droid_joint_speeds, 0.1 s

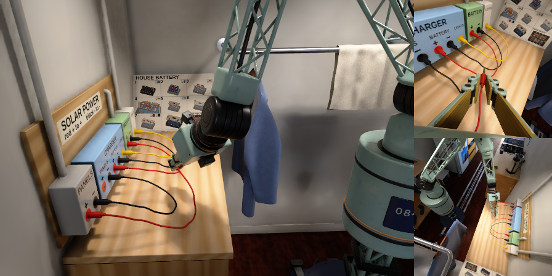R joints 54 42 122 92 -46 -23, 244 -712 113, -48 -56 -67, -76 65 0, 14. Torso joints 195. Base. Camera 935 -405 541, -87 -26 -41, -28 96 -2

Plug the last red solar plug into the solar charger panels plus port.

[0.08, -0.10, 0.24, -1.30, 0.24, 0.31, 1.00, 0.000, 0.000, 0.000, 0.00]
